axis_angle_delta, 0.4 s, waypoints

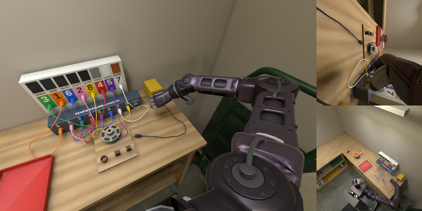R 486 -309 90, 68 7 -73, -10 99 0, 12, tips 12 22 104, 12 57 105, 6 37 62, -9 34 56, -18 33 50. Base. Head -37 46. Camera 114 -52 551, 56 -42 -72, -60 -80 0

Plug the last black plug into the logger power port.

position: -3.8 8.5 -0.6; rotation: -0.01 0.00 1.00 28.6; gripper: 1.3; thumb: 0.0 0.0 0.0; index: 0.0 0.0 0.1; middle: 0.0 0.0 0.0; little: 0.0 0.0 0.0
base: 0.0 0.0 0.0
